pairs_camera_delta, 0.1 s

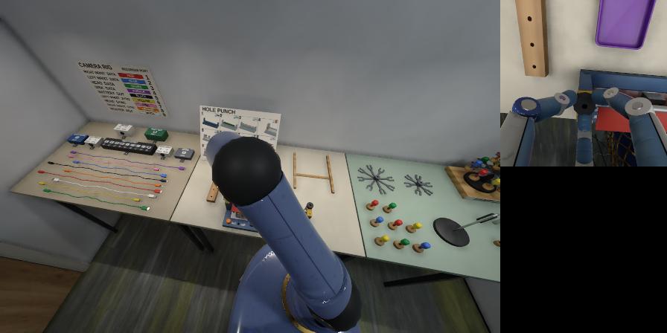R -93 111 763, -3 59 81, 81 48 -33, 20, tips 0 -17 146, 16 10 147, -15 10 147. Base. Camera 790, 0 -62 -79

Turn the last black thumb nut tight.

position x=-1 y=+0 z=-2 rotation rx=+0.0 ry=-0.9 rz=-1.2 grip=-14 thumb thumb_x=+0 thumb_y=+1 thumb_z=-1 index index_x=-2 index_y=-1 index_z=-1 middle middle_x=+2 middle_y=-1 middle_z=-1 | base forward=+0 left=+0 turn_left=+0.0
